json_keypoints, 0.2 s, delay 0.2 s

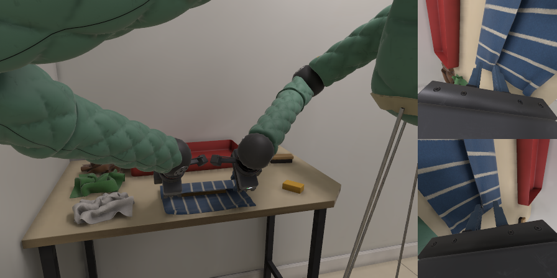R 512 109 45, 62 -33 -71, 63 -33 70, 26. L 618 278 42, 63 -33 -71, -63 33 -71, 24. Base. Camera -55 697 417, 73 -62 -28, -65 -76 0
{"right": {"points": [437.3, 148.8, 129.9, 497.5, 116.8, 28.5, 526.3, 101.6, 60.8]}, "left": {"points": [543.3, 317.3, 127.0, 604.8, 284.9, 26.8, 632.2, 270.6, 57.8]}, "base": [0.0, 0.0, 0.000]}

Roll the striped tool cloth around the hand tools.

{"right": {"points": [435.7, 149.0, 153.0, 475.8, 128.2, 39.1, 511.9, 109.0, 65.8]}, "left": {"points": [539.1, 319.1, 151.3, 579.3, 298.5, 37.5, 615.4, 279.5, 64.2]}}
